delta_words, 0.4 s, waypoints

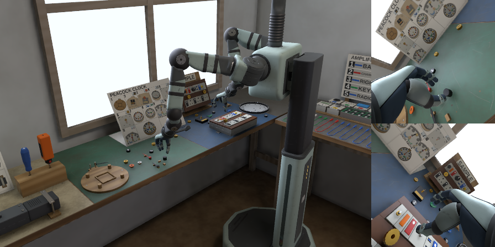R 189 685 1790, -6 100 6, -69 -8 72, 64, tips 12 3 105, 20 77 105, 5 81 105, -8 34 55. L -120 747 1399, 0 100 0, 67 0 -74, 32, tips 13 -17 105, 20 -62 106, 5 -62 105, -8 -34 55. Base. Camera 800, -1 40 92, 100 2 0

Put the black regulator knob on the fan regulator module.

R right 47 up 1 away 136 tipnear 1 ccw 2 tipright 1 close 20t500510500i500490500m500488500r500500499 L right 1 away 2 tipaway 0 close 1t499500500i500500500m500500500r500500500 B500500500
